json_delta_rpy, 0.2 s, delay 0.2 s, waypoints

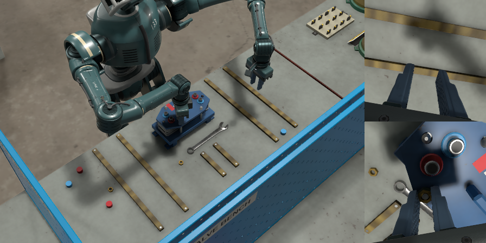R 359 -8 953, 0 0 -100, -87 50 0, 17. L 432 346 974, 0 0 -100, -100 6 0, 31. Base. Camera 1197 -698 2364, -47 39 -80, 64 77 0

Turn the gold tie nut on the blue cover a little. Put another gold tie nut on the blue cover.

{"right": {"position": {"x": 0.2, "y": 0.4, "z": -3.0}, "rotation": {"roll": 0.0, "pitch": 0.0, "yaw": -50.6}, "grip": 0.00}, "left": {"position": {"x": 0.0, "y": 0.0, "z": -5.2}, "rotation": {"roll": 0.1, "pitch": -0.1, "yaw": 52.7}}, "base": {"forward": -0.3, "left": 0.0, "turn_left": 0.0}}
